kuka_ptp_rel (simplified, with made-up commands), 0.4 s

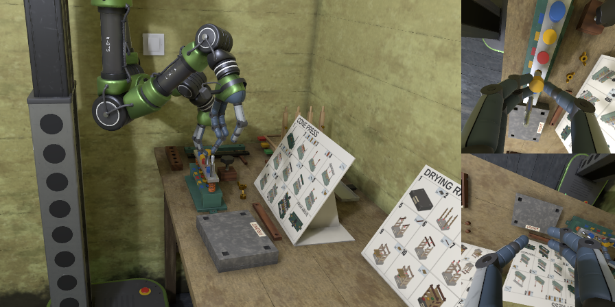R joints 28 -9 142 -23 -99 -154, 337 -405 333, 0 0 -100, -43 90 0, 29, tips 0 -24 146, 12 23 146, -12 23 146. L joints -58 3 102 -35 -88 -116, 353 -106 176, -3 -1 -100, 98 17 -4, 13, tips 0 15 145, 12 -16 146, -12 -13 146. Torso joints 785. Base. Camera 55 -1466 700, 25 90 -36, 97 -25 5

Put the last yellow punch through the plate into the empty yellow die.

R: GRIP(29.7)
L: PTP_REL {A1 0.08, A2 -0.08, A3 -1.07, A4 0.00, A5 0.99, A6 0.59}
L: GRIP(0.0)
